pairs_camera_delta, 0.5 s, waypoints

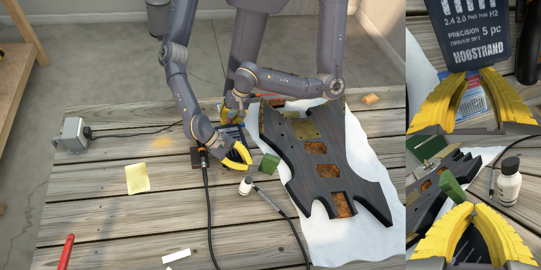R 167 113 970, 79 59 19, -59 81 -6, 0. L 108 -51 1113, -23 69 69, -96 -5 -27, 25. Camera 903, 4 -56 -83

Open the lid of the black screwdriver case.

R: position x=-2 y=-3 z=+20 rotation rx=+1.8 ry=+0.6 rz=+0.1 grip=+1 | L: position x=+5 y=+12 z=-17 rotation rx=-4.0 ry=-9.6 rz=+5.5 grip=-2
